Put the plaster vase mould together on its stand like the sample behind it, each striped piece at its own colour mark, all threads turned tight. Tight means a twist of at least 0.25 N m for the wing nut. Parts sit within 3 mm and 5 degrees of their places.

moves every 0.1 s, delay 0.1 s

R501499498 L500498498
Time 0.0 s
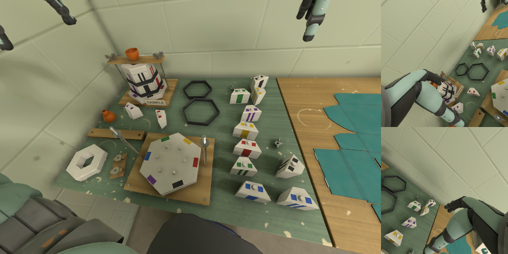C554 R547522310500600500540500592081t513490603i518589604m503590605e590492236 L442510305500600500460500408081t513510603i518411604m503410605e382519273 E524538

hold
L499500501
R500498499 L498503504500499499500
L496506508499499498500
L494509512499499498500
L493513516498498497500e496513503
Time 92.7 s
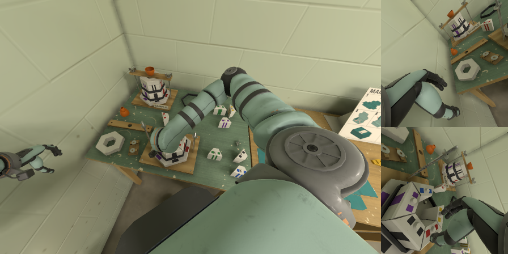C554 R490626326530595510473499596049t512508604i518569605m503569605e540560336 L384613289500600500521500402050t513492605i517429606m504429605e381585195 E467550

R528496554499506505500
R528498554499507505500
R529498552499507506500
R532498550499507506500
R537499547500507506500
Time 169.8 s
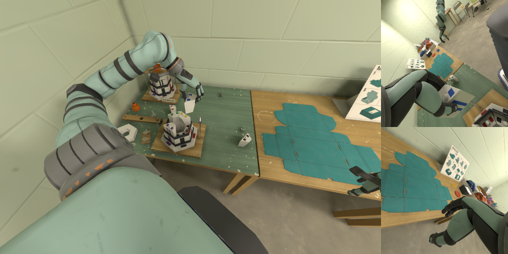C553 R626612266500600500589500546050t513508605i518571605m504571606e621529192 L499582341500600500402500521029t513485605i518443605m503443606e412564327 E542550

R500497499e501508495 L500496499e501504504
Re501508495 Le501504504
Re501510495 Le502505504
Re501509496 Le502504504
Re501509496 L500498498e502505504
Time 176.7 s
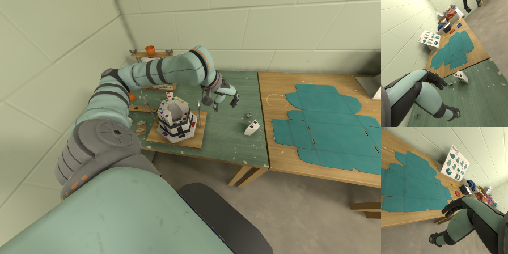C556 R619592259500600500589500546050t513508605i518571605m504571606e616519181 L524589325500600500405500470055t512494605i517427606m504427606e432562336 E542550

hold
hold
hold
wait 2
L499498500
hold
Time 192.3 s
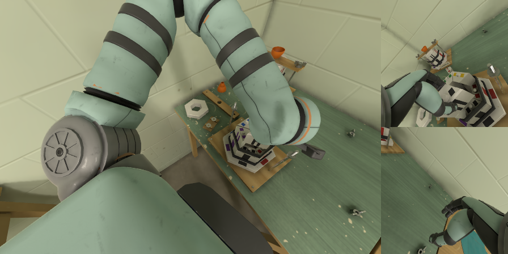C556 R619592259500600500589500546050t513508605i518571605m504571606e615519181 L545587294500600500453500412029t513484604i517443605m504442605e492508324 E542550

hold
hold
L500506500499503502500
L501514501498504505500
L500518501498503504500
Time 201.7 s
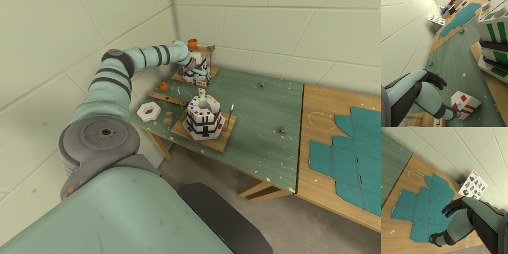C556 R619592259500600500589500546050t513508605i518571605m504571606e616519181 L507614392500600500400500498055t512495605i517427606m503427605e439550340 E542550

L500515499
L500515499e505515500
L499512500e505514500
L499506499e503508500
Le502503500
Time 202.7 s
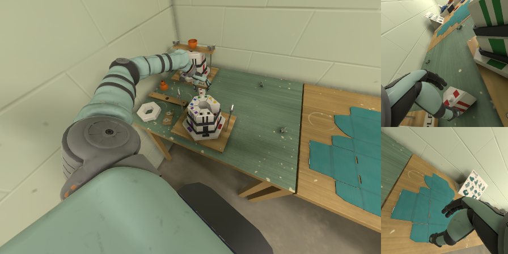C556 R619593259500600500589500546050t513508605i518571605m504571606e616519181 L507624393500600500400500498052t512493605i517427606m503429605e441556340 E542550

L500509499t500495500i500503500m500505500
L499504499t500496500i500503500m500505500
Lt500496500i500504500m500505500
L500498498t500496500i500504500m500505500
Lt500496500i500505500m500505500
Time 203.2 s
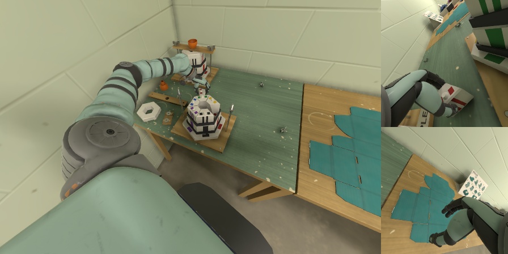C556 R619592259500600500589500546050t513508605i518571605m504571606e616519181 L507628393500600500400500498039t513487605i517433606m503436605e442559339 E542550

Lt500496500i500505500m500505500
Lt500496500i501506500m500501500
Lt500501500i501506500m500499500
Li500507500
Lt501491499i499506499m500504499
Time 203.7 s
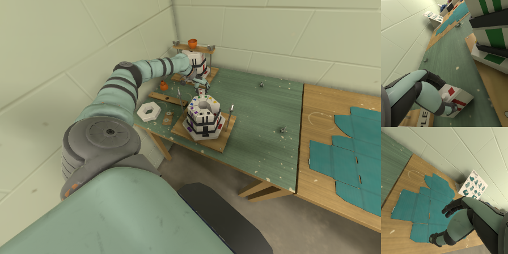C556 R619593259500600500589500546050t513508605i518571605m504571606e616519181 L507628392500600500400500498034t513485605i518440606m503438606e442559339 E542550

L500496499t502479495i499510497m500507498
L500485499t503472492i499514495m500509497
L500470498t502474492i500515495
L499452498i500517495m501510497
L500439498
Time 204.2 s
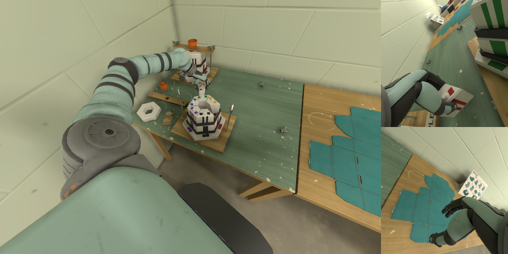C556 R619592259500600500589500546050t513508605i518571605m504571606e616519181 L507619392500600500400500498029t513482604i518441605m503440605e440556339 E542550

L500434498
L500434499e498471499
L500440499e501474499
L500450499e503481499
L500463499
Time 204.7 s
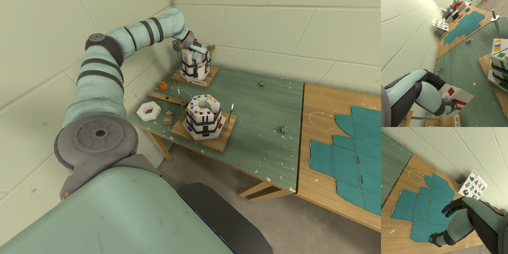C556 R619592259500600500589500546050t513508605i518571605m504571606e616519181 L506585392500600500400500497029t513482604i518441605m504440605e436539339 E542550

L500475498
L500486498
hold
hold
hold
hold
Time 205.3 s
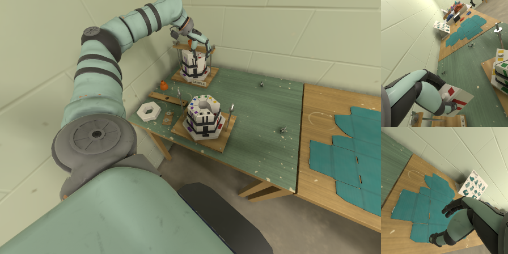C556 R619592259500600500589500546050t513508605i518571605m504571606e616519181 L507577392500600500400500498029t513482604i518441605m504440605e437535338 E542550

hold
L499498498
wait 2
B500499501
B499492506
B498479517
B497465529
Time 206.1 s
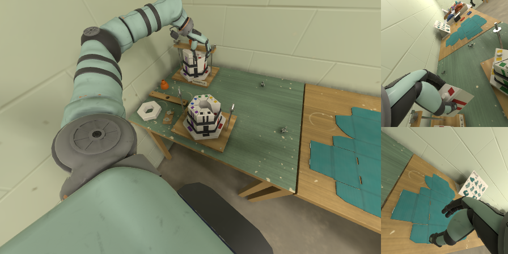C556 R619592259500600500589500546050t513508605i518571605m504571606e616519179 L507577392500600499400500498029t513482604i518441605m504440605e438535338 E542550

B496453538
B496446543
B496443546
B496444546
B496450541
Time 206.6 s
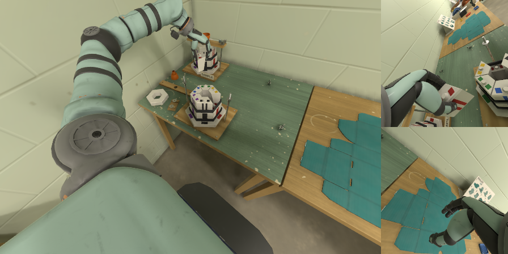C556 R619593259500600500589500546050t513508605i518571605m504571606e613520181 L507576392500600500400500498029t513482604i518441605m504440605e437535343 E542550

B497459533
L497500501500500500500 B498471523
L497500501 B499486512
hold
hold
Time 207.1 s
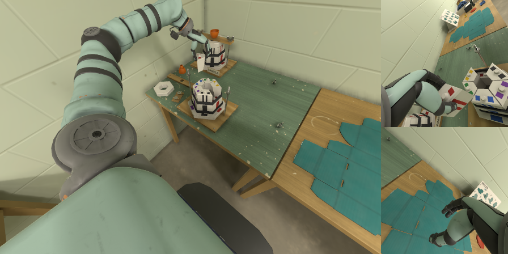C556 R618593260499600501589500546050t513508605i518571605m504571606e614519183 L506576393500600501400500498029t513482604i518441605m504440605e435536340 E542550

hold
hold
hold
hold
hold
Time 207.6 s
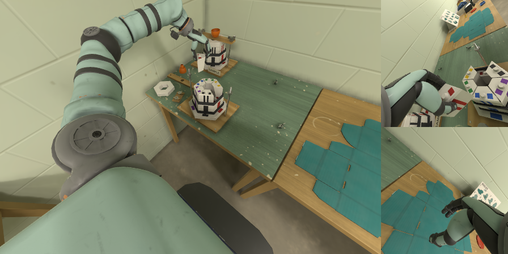C556 R619592259500600500589500546050t513508605i518571605m504571606e616519181 L507577392500600500400500498029t513482604i518441605m504440605e436535338 E542550

hold
L501498496500493500500
L504497492500486500500
L506496487500478500500
L507496482500471500500
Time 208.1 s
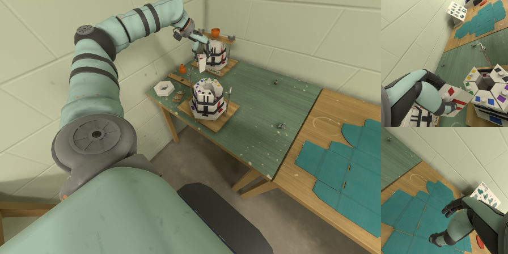C556 R619592259500600500589500546050t513508605i518571605m504571606e616519180 L508577390499600500402499482029t513482604i518441605m504440605e434534337 E542550

L508496481500468500500
L508496482500467500500
L508497484500467500500
L508498485500466500500
L507497485500466499500
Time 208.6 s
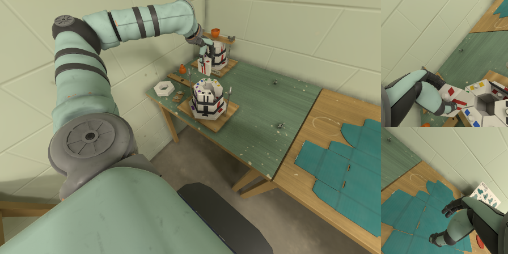C556 R619592259500600500589500546050t513508605i518571605m504571606e616519181 L512576381499600500430499429029t513482604i518441605m504440605e428528334 E542550

L507497485500466499500
L507498486500466500500
L507498486500466500500e529493508
L507499485500466500500
L507500484500466500500
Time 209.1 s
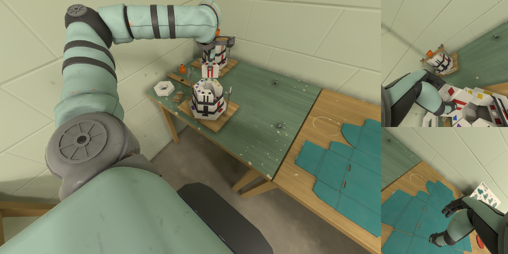C556 R619592259500600500589500546050t513508605i518571605m504571606e616519181 L516576373500600500487500401029t513482604i518441605m504440605e437525336 E542550

L507502484500466500500
L507504485500466500500
L506506485499466501500
L506509486499468501500
L505512490499473500500e539480492
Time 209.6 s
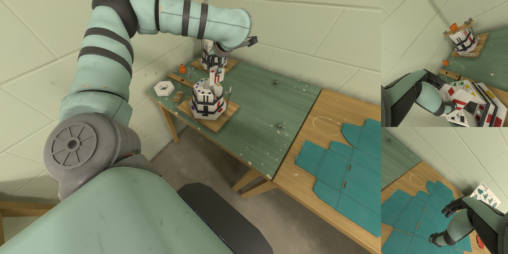C556 R619592259500600500589500546050t513508605i518571605m504571606e616519181 L520579366500600500549500413029t513482604i518441605m504440605e456520338 E542550

L502513494499477500500e539468484
L500510497500485500500e531477486
L499508499501493500500e518492493
L498506500e509498497
L498502500500499500500
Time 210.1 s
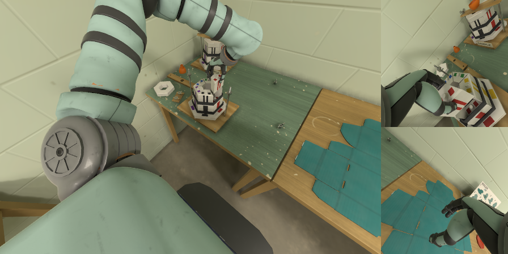C556 R619592259500600500589500546050t513508605i518571605m504571606e615519181 L521586364500600500573500431029t513482604i518441605m504440605e472510333 E542550

hold
hold
hold
L500509498498500499500
L500519498496501499500
L498521500497501500500
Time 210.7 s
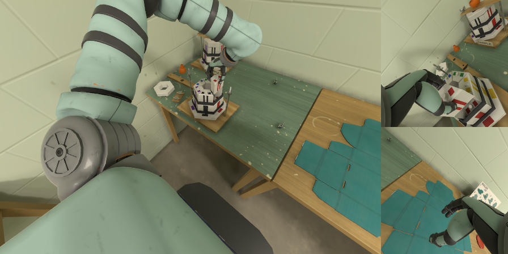C556 R619592259500600500589500546050t513508605i518571605m504571606e616519181 L521589364500600499573499432029t513482604i518441605m504440605e473510333 E542550

L497519501
L497514500
L498509500
L498508500
L499508499
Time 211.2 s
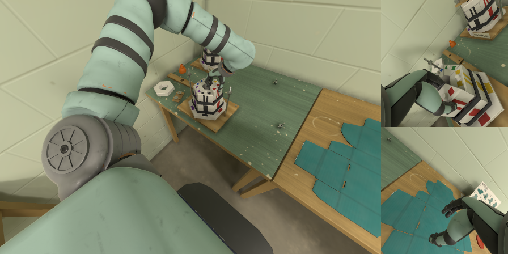C556 R619592259500600500589500546050t513508605i518571605m504571606e615519181 L520599364500600496573497431029t513483604i518441605m504440605e475516335 E542550

L499509499
L499508499
hold
hold
L499500500
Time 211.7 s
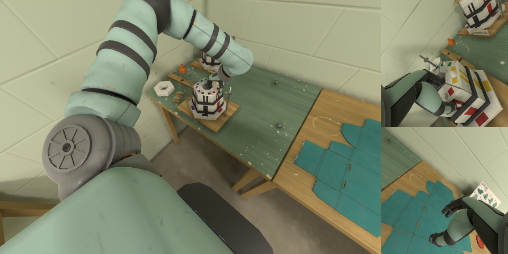C556 R619592259500600500589500546050t513508605i518571605m504571606e616519181 L520603364500600496573497431029t513483604i518441605m504440605e476518335 E542550

hold
Lt502481495i499512497m499507498
Lt501493499i500504499m500502499
L499499499t500501500i500499500m500499500
L499498499t500501500i500499500m501499500
L499496500t500501500i500498500m500498500
L499485499t500502500i500498500m500498500
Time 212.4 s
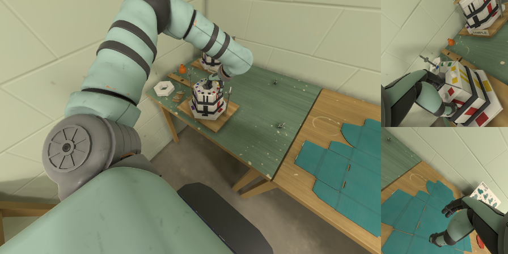C556 R619592259500600500589500546050t513508605i518571605m504571606e616519181 L520603364500600496573497431033t513485605i518439606m504439605e476518335 E542550

L495472499500502500500t500505500i500494500m500495500
L480465503500506500500t500510500i500489500m500490500
L463466506501509500500
L449481509501511500500t500505500
L441498512500513500500
